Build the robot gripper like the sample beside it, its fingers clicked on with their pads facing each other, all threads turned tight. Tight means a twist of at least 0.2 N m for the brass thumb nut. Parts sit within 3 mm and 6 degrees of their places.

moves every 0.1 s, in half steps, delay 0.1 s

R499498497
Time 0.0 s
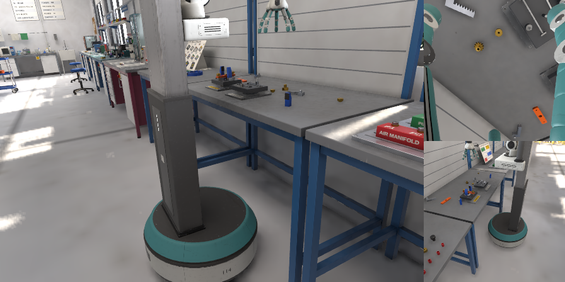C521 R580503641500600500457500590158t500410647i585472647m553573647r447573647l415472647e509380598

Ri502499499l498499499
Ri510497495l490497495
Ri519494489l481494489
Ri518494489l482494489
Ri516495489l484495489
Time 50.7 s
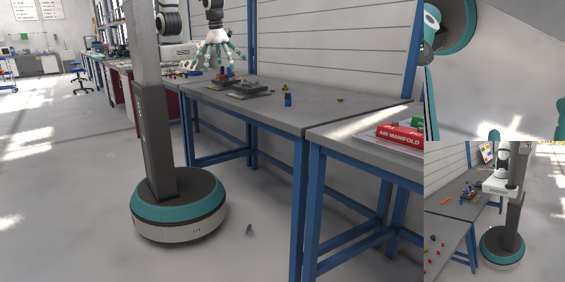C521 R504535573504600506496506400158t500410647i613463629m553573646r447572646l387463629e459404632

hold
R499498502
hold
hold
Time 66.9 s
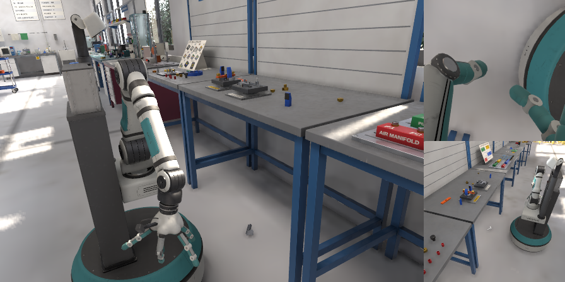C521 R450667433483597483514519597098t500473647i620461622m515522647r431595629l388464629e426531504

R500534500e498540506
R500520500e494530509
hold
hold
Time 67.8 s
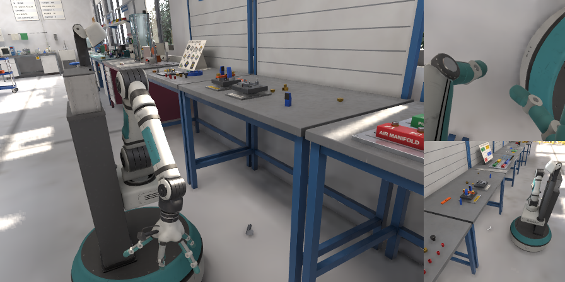C521 R450673433483597483514519597098t500473647i620461622m515522647r431595629l388464629e425539505

R576522552506506491500
R588526560506506490500
R595528564508506490500
R596528567508506490500
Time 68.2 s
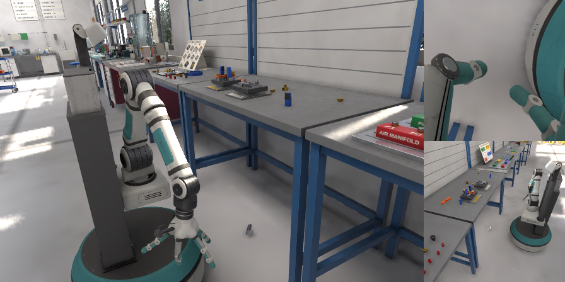C521 R465678443487598487519515597098t500473647i620461622m515522647r431595629l388464629e431541505

R596528567508508490500
R595530569508508490500
R592532572508508490500
R586532576506506490500
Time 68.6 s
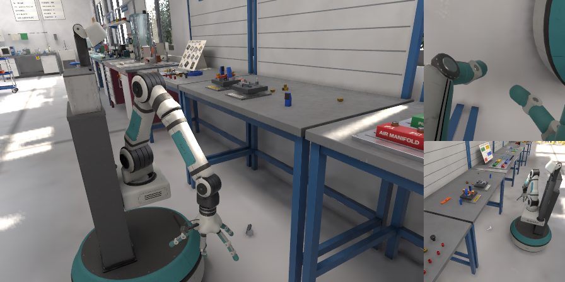C521 R486684458492599493525509596098t500473647i620461622m515522647r431595629l388464629e441544505

R579536582506506491500
R575538587507506492500
R566542592505506493500
R559544595504506495500
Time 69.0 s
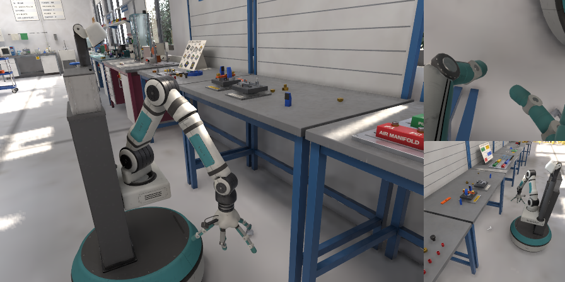C521 R503692475497600498530503595098t500473647i620461622m515522647r431595629l388464629e452548508

R553546597504506495500
R548546599503506497500
R540548603502506496500
R535548605501506498500
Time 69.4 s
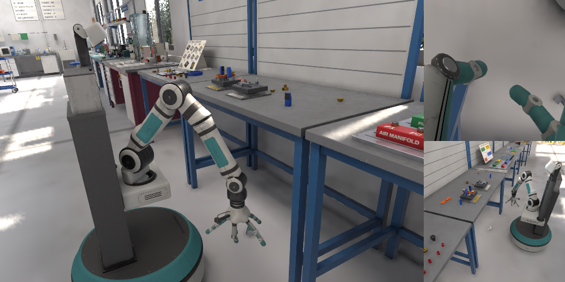C521 R515702496499600500534501594098t500473647i620461622m515522647r431595629l388464629e463554514

R533548604
R533548604501504498500
R531550605501506498500
R531548603503506499500
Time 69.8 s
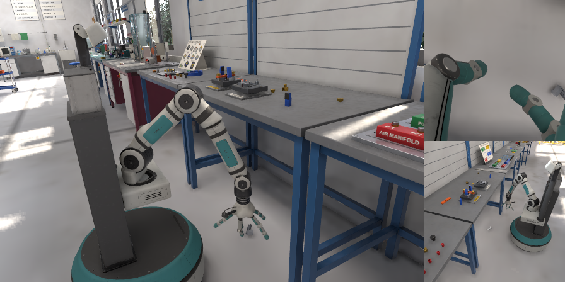C521 R522713519499600499537501593098t500473647i620461622m515522647r431595629l388464629e473561525

R531548603503504499500
R531548603501504498500
R529550605501504498500
R529550605503506499500
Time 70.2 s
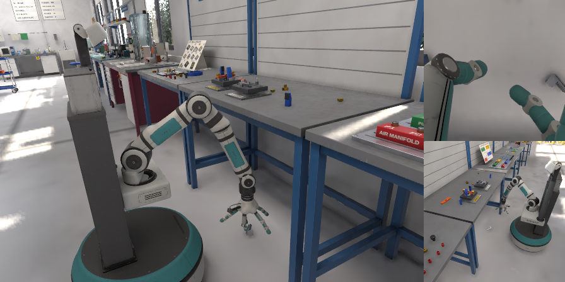C521 R529724541500600499541501591098t500473647i620461622m515522647r431595629l388464629e482571538

R525552603503506499500
R523552604501504498500
R518554604501504498500
R514556603502504501500
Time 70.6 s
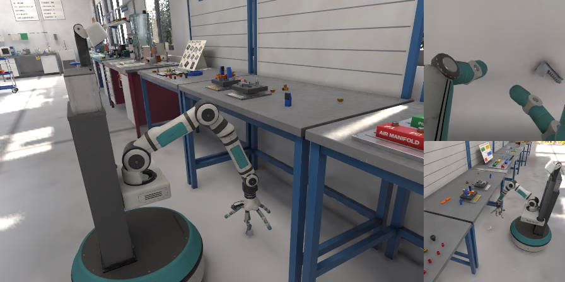C521 R535735564500600499545501590098t500473647i620461622m515522647r431595629l388464629e487583552

R510554597502504501500
R506550591501504498500
R505548584501504498500
R505544578503504499500
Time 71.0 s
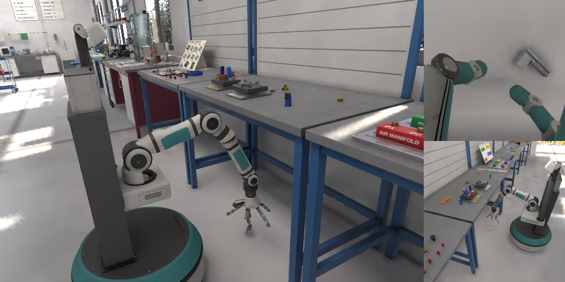C521 R537747585500600499547501588098t500473647i620461622m515522647r431595629l388464629e488597565

R504538569
R503532557501502498500
R500518532
R500504511
